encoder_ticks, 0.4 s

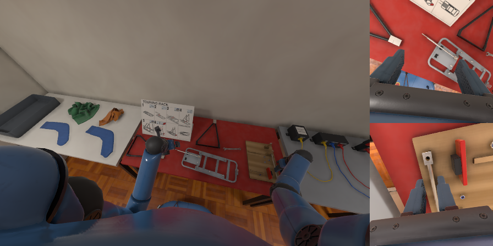R joints 42 30 53 -1 -82 -39, 472 -569 52, 0 -2 -100, 4 100 -2, 24. L joints -10 -10 138 0 -100 -153, 426 154 253, 46 -8 -88, 24 -95 21, 94. Torso joints 742. Base. Camera 104 12 902, 61 10 -78, 17 -99 0
2521,2389,2651,2035,1113,1602,24,1934,1935,3619,2049,907,306,94,742,0,0,2048

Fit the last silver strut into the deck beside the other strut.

2492,2373,2621,1969,1195,1645,24,1933,1936,3619,2048,907,307,94,742,0,0,2048
